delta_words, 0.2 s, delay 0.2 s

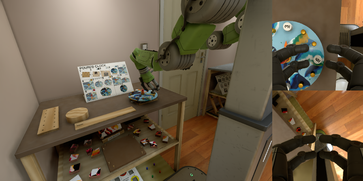R 385 206 1012, 0 100 0, 100 0 -6, 5, tips 18 -11 131, 18 10 131, -18 11 131, -18 -11 130. L 92 287 764, 33 92 19, 51 0 -86, 32, tips 18 24 131, 18 -24 130, -18 -24 130, -18 24 130. Base. Camera 1211, -2 34 94, 100 5 0

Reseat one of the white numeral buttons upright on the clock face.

R right 0 open 1t500500500i500500500m500500500r500500500 L left 2 down 18 near 2 tipaway 0 open 1t500501500i500500500m500500500r500500500 B500500500
